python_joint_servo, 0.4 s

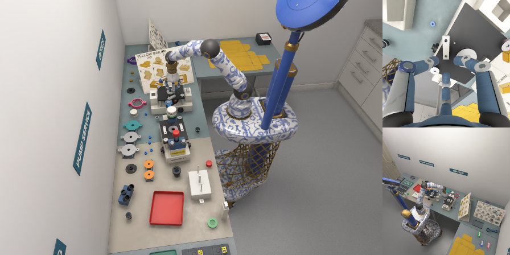R joints 1 32 -39 103 25 54 39, 454 -233 1006, 0 0 -100, 1 -100 0, 34, tips 0 -25 146, 22 13 147, -22 13 147. Torso joints 592. Base. Camera 505 1077 2093, -9 -66 -75, -99 13 0
arm.servo_j([0.018, 0.566, -0.679, 1.790, 0.428, 0.938, 0.687])
arm.gripper.move(0.034)
arm.move_thumb(0.000, -0.025, 0.146)
arm.move_index(0.022, 0.013, 0.147)
arm.move_middle(-0.022, 0.013, 0.147)
torso.move(0.592)
base.move(0.000, 0.000, 0.000)

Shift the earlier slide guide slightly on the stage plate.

arm.servo_j([0.025, 0.582, -0.667, 1.796, 0.441, 0.918, 0.681])
arm.gripper.move(0.035)
arm.move_thumb(0.000, -0.025, 0.147)
